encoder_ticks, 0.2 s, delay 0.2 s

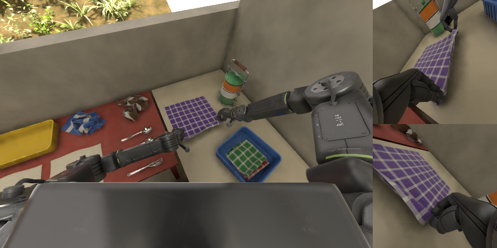R joints 86 35 -147 84 157 11 -49, 530 -215 832, -1 0 -100, 85 53 0, 0, tips 13 36 103, 20 45 105, 5 45 104, -8 36 47, -18 35 42. L joints 23 29 -71 108 0 -67 60, 400 31 834, 0 0 -100, -96 28 0, 0, tips 14 -35 106, 21 -41 105, 6 -39 106, -8 -36 47, -18 -35 43. Torso joints 840. Base. Head 0 60. Camera 121 -1 1493, 50 0 -87, 0 -100 0
3030,2441,375,3000,3833,2168,1494,0,13,36,103,20,45,105,5,45,104,-8,36,47,-18,35,42,2315,2383,1241,3277,2046,1287,2731,0,14,-35,106,21,-41,105,6,-39,106,-8,-36,47,-18,-35,43,840,0,0,2048,2048,2730

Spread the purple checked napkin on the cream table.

3010,2443,391,2986,3820,2170,1493,0,14,49,97,18,37,102,5,40,101,-8,36,47,-18,35,42,2310,2381,1241,3272,2040,1289,2735,0,15,-62,94,16,-30,100,3,-28,98,-9,-35,47,-18,-35,43,840,0,0,2048,2049,2730
